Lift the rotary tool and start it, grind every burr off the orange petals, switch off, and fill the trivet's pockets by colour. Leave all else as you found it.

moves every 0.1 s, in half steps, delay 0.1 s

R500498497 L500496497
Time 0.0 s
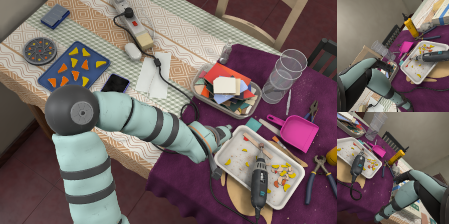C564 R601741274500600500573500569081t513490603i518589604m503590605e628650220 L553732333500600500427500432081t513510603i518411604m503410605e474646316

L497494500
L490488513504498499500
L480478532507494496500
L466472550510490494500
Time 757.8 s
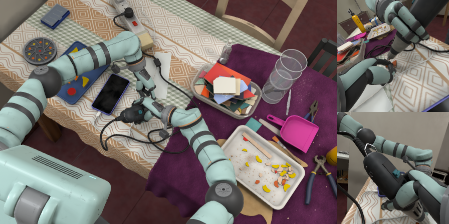C564 R496770374429570492455464582017t509512606i516545602m504538595e553721295 L501786398477592469409490539000t528435579i524407602m505466554e434733380

R503496495500494500500 Li494511503
R505494496499494498500
R505494496499494498500
R506496495500492500500 Li494511503
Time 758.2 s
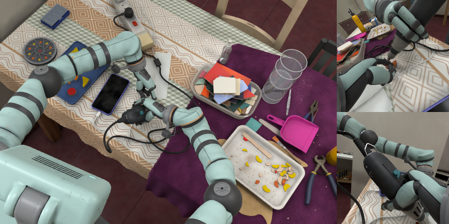C564 R496770374430571489452465580017t509512606i516545602m504538595e552721295 L501786398477592469409490539000t528435579i524407601m505466554e434733380

R506496492500490500500 Li494512503
R508496494500492500500
R506496495500492500500 Li494512504
R505496496499494498500
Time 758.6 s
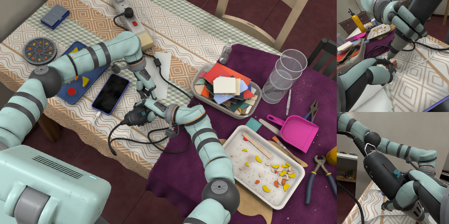C564 R498770372431570485447464577017t509512606i516545602m504538595e550721297 L501786398477592469409490539000t528435579i524407601m505466554e434733380

R503496495499494498500 Li494513504
R503496495500494500500 Li494512504
R505496496500494500500 Li494513504
R505496496502496499500
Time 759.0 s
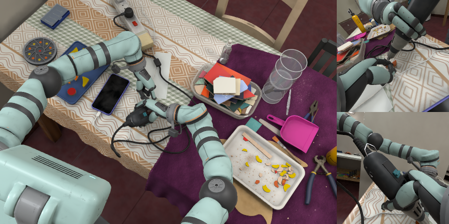C564 R498770371431570482444465575017t509512606i516545602m504538595e550721297 L501786398477592469409490539000t528435579i524407602m505466554e434733380

R505496496502496499500 Li494512503
R505496496500494500500
R505496496499494498500
R503496495499494498500
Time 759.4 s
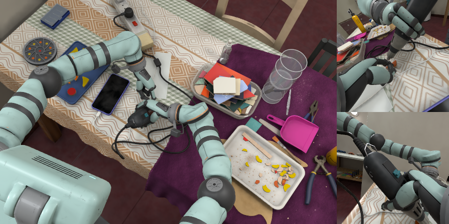C564 R499770371432571479441464572017t509512606i516545602m504538595e548722298 L501786398477592469409490539000t528435579i524408602m505466554e434733380

R505494496500496500500
R503494497500498500500
hold
R500496500
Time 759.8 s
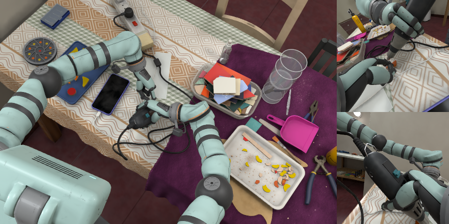C564 R500770370433571477439465571017t509512606i516545602m504538595e547722299 L501786398477592469409490539000t528435579i524408602m505466554e434733380

hold
hold
hold
hold
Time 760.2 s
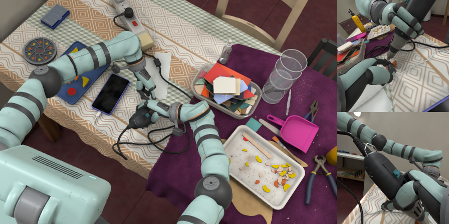C564 R500770370433571477439465571017t509512606i516545602m504538595e547722299 L501786398477592469409490539000t528435579i524408602m505466554e434733380

hold
R500496497 Li494511502
hold
hold
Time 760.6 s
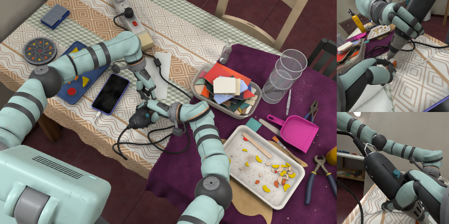C564 R500770370433571477439465571017t509512606i516545602m504538595e547722299 L501786398477592469409490539000t528435579i524408602m505466554e434733380

Li494512503
hold
hold
R502492496
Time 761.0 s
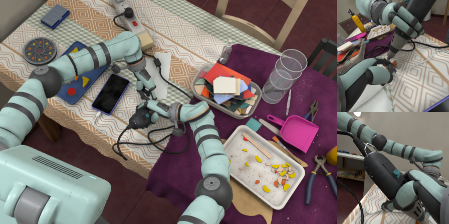C564 R500770370433571477439465571017t509512606i516545602m504538595e547722299 L501786398477592469409490539000t528435579i524408601m505466554e434733380

R504490492 Li494513504
R508484485
R516478476499502498500
R529472463497508497500 Li494512504
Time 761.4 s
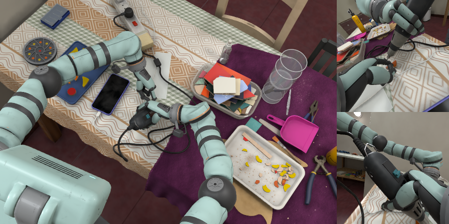C564 R501769369433571477439465571017t509512606i516545602m504538595e550720297 L501786398477592469409490539000t528435579i524408602m505466554e434733380

R538466449497512497500 L495512497
R546462437497514497500 L495504497
R551462433496514495500 L495494497505498509500i494511503
R550460432496514495500 L497480497506492508500
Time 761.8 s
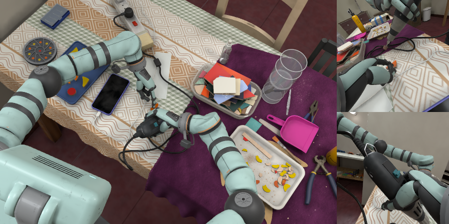C564 R510762357433572483445468577017t509512606i516545602m504538595e568709281 L501786398476592469409489539000t528435579i523410603m505466554e433732380

R548460430496516495500 L500472497508484506500i496510502
R545460433496516495500 L508474494510470505500i501498499
R542462438496512495500 L512484492513456502500i505490497
R532472454497508497500 L515492493515448503500i505489497
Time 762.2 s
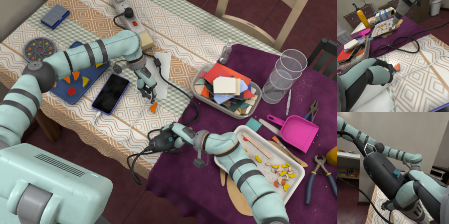C564 R520755343433574489454471584017t509512606i516545602m504538595e577699263 L503781397477593471404484522000t528435579i519417605m505466554e425730382

R521482472496506498500 L517494496513446502500i504493498
R511492485 L517496496513446502500
L517496496514446501500
L516494494514446501500
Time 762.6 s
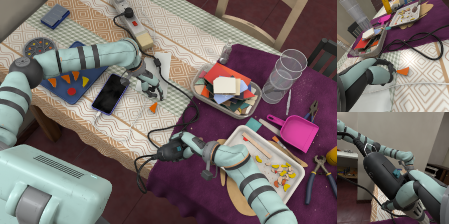C564 R524752338434574491457473586017t509512606i516545602m504538595e579696258 L506781397486595473403481485000t528435579i524408602m505466554e421727383

L516492494514446501500
L516494494514446501500
L518494493513446502500
L519494492514444504500
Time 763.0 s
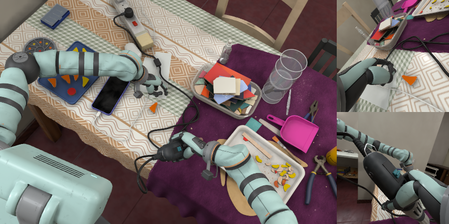C564 R524752337434574490457473586017t509512606i516545602m504538595e579696258 L511780396495598480420484442000t528435579i524408602m505466554e421723384

L519494494515444503500
L519494494514446501500
L518494493514446501500
L518494493515446503500
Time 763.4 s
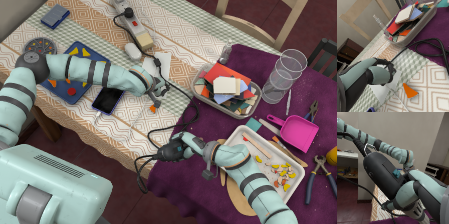C564 R524752338434574490457473586017t509512606i516545602m504538595e579696258 L515780395499599488447490416000t528435579i524408602m505466554e428722384

L518494493514448504500e568496484
L515494493510456502500
L510494494508468501500
L505496496506484500500
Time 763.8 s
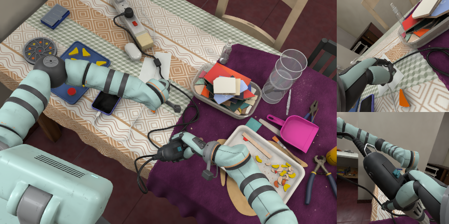C564 R524752337434574490457473586017t509512606i516545602m504538595e579697258 L519779395500600498482498402000t528435579i524408602m505466554e441721381

hold
hold
hold
hold
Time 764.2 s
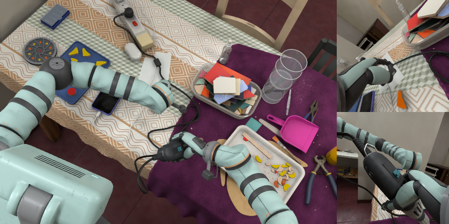C564 R524752337434574490457473586017t509512606i516545602m504538595e579697258 L520779395500600500489500401000t528435579i524408602m505466554e443721380

hold
R496494498 L497498500
L497498500500498500500
hold
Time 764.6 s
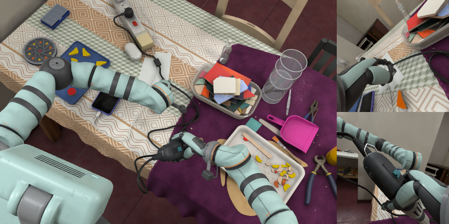C564 R524752337434574490457473586017t509512606i516545602m504538595e579696258 L520779395500600500489500401000t528435579i524408602m505466554e443721380

hold
hold
L501496507
L504496515
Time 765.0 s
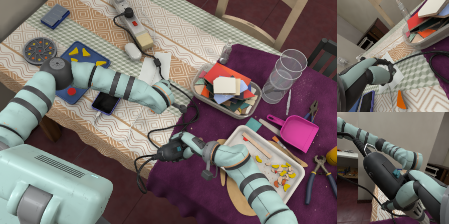C564 R524752337434574490457473586017t509512606i516545602m504538595e579696258 L520779395500600500489500401000t528435579i524408602m505466554e444721380

L504496517500502500500
L504496517
hold
L498496501
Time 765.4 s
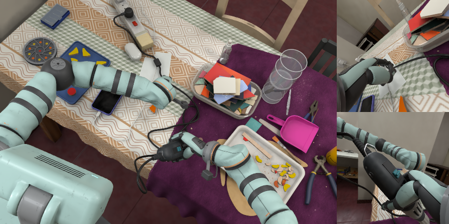C564 R524752337434574490457473586017t509512606i516545602m504538595e579697258 L522779399500600500489500401000t528435579i524408602m505466554e444722379

L499496498
hold
hold
hold
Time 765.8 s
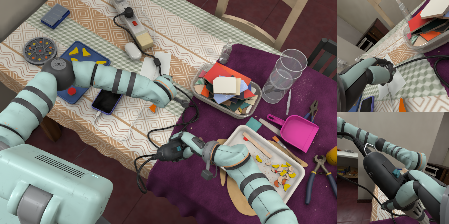C564 R524752337434574490457473586017t509512606i516545602m504538595e579696258 L522779399500600500488500401000t528435579i524408602m505466554e445722379

hold
hold
hold
hold
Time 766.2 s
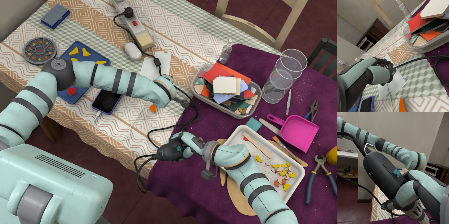C564 R524752337434574490457473586017t509512606i516545602m504538595e579697258 L522779399500600500488500401000t528435579i524408602m505466554e445722379

hold
hold
hold
hold
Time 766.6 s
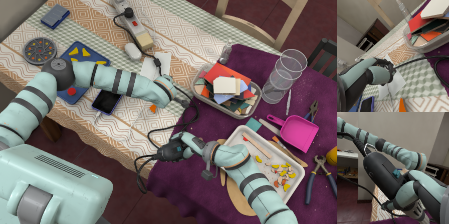C564 R524752337434574490457473586017t509512606i516545602m504538595e579697258 L522779399500600500488500401000t528435579i524408602m505466554e445722379

hold
hold
hold
hold
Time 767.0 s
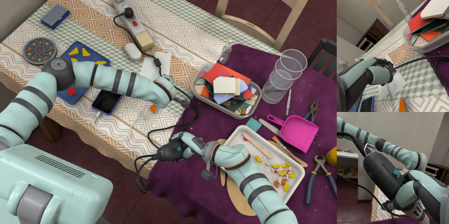C564 R524752337434574490457473586017t509512606i516545602m504538595e579697258 L522779399500600500488500401000t528435579i524408602m505466554e445722379

hold
hold
hold
hold
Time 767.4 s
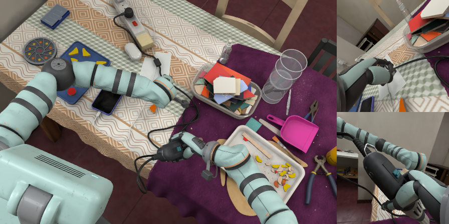C564 R524752337434574490457473586017t509512606i516545602m504538595e579697258 L522779399500600500488500401000t528435579i524408602m505466554e445722379

hold
hold
hold
Lt500503504i499500500
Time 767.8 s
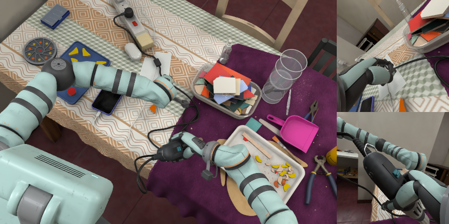C564 R524752337434574490457473586017t509512606i516545602m504538595e579697258 L522779399500600500488500401000t528435579i524408602m505466554e445722379

Lt498518517i495500501m500500502
Lt493544526i492502501m500499504
Lt488564521i492503502m501499506
Lt487558508i493503501
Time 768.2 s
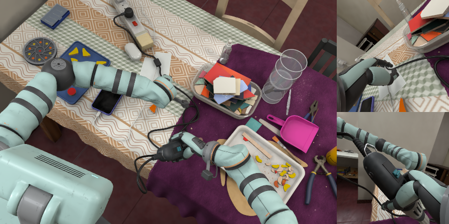C564 R524752337434574490457473586017t509512606i516545602m504538595e579697258 L522779399500600500488500401002t526451596i520408603m505466556e445722379

Lt490538498m500498504
Lt495518496m500498503
hold
Lt499499500i500501500
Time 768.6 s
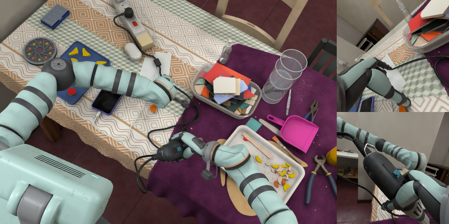C564 R524752337434574490457473586017t509512606i516545602m504538595e579697258 L522779399500600500488500401058t513508604i513411604m505464561e445722379

L495496497499506498500t500489501i500506501
L493496495499514498500t500484501i500511501
L491498492500530500500t500486500i500515501
L487498488502544499500t500488500i500514500
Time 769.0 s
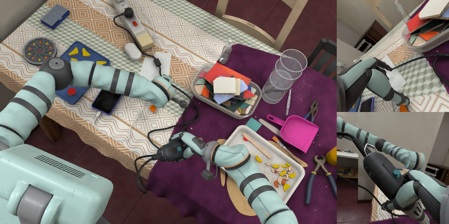C564 R524752337433574490457473586017t509512606i516545602m504538595e579697258 L521779399500600499483499401047t513500605i513418605m505463562e443722380

L484498485502552499500t500487500i500513500
L484500485500556500500t500492500i500512500
L484500485498558501500i500505500
L483500486499558498500t500498500i500505500e455492509
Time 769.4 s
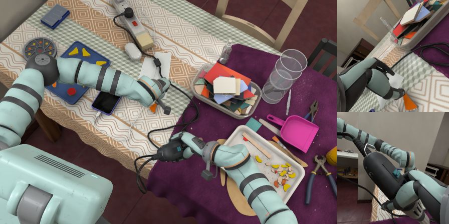C564 R524752337434574490457473586017t509512606i516545602m504538595e579697258 L519780396500600500448500414024t513485605i513435605m505463562e432722383

L483498486499558498500t500498500i500503500
L484498485500558500500t500497500i500503500
L484500485500558500500t500495499i500506499
L483500486498558501500t499500500i499500500
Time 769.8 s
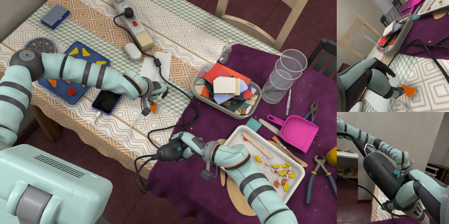C564 R524752337434574490457473586017t509512606i516545602m504538595e579697258 L515780393500600500416500445019t513483604i513439605m505463562e423720385

L483500486498556501500t500496500i500503500
L486498486499554498500t500501500i500498500
L488498489499544498500t500500501i500499500
L492498491500530500500t500501500
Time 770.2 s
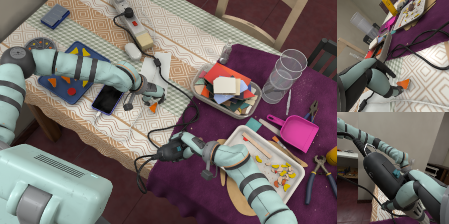C564 R524752338434574490457473586017t509512606i516545602m504538595e579697259 L512781390500600500401500484015t513480604i513442605m505463562e417719385

L495498494501516502500
hold
L497496497500502500500
hold
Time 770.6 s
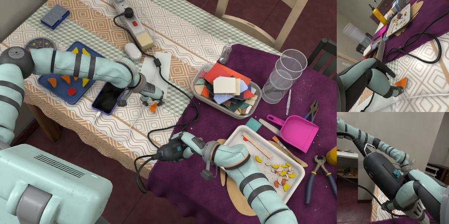C564 R524752338434574490457473586017t509512606i516545602m504538595e579697259 L511781389500600500400500499016t513481604i513440605m505463562e417719385

hold
hold
L500506497
L500516497
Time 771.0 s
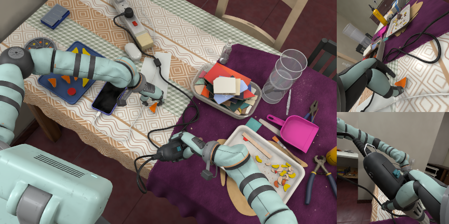C564 R524752338434574490457473586017t509512606i516545602m504538595e579697259 L511781389500600500400500499016t513481604i513440605m505463562e417719385

L500520497
L499520498
L497514497
L497508497
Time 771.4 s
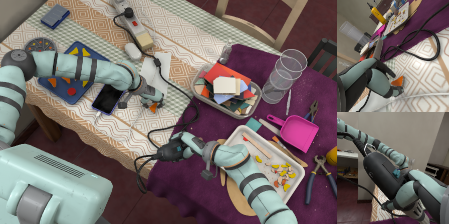C564 R524752338434574490457473586017t509512606i516545602m504538595e579697259 L512786389500600500400500499016t513481604i513440605m505463562e418722385

hold
hold
hold
hold
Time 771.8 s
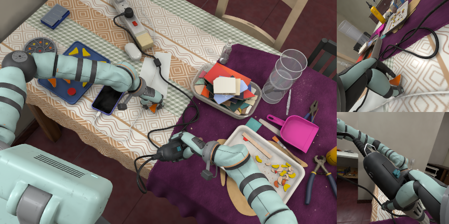C564 R524752338434574490457473586017t509512606i516545602m504538595e579697258 L511787389500600500400500499016t513481604i513440605m505463562e418723385

hold
L500496497
hold
hold
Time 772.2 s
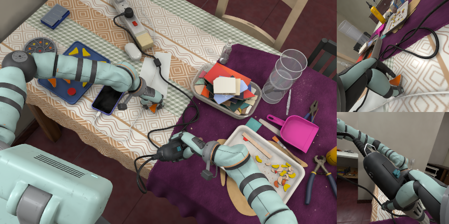C564 R524752338434574490457473586017t509512606i516545602m504538595e579697259 L512787389500600500400500499016t513481604i513440605m505463562e418723385

hold
Lt500495500i500504500
hold
Li500504500
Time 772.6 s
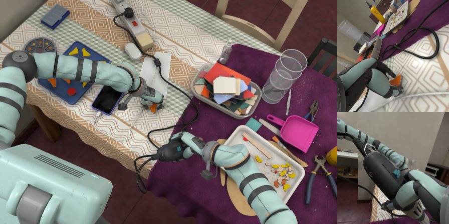C564 R524752338434574490457473586017t509512606i516545602m504538595e579697259 L512787389500600500400500499014t513479604i513442605m505463562e418723385

Lt500496500i500504500
Lt500499500i500501500
Lt500497499i500503499m500500498
Lm500500497
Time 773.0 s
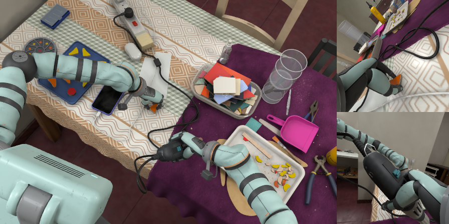C564 R524752338434574490457473586017t509512606i516545602m504538595e579697259 L512787389500600500400500499011t513477605i513444605m505463562e418723385

Lt501495499i501505499
Lt500495499m500500497
hold
hold
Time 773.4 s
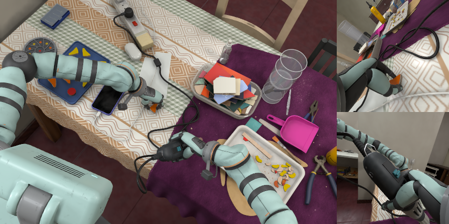C564 R524752338434574490457473586017t509512606i516545602m504538595e579697259 L512787389500600500400500499010t513476604i513445605m506463559e418723385

hold
hold
hold
L500494497501504502500
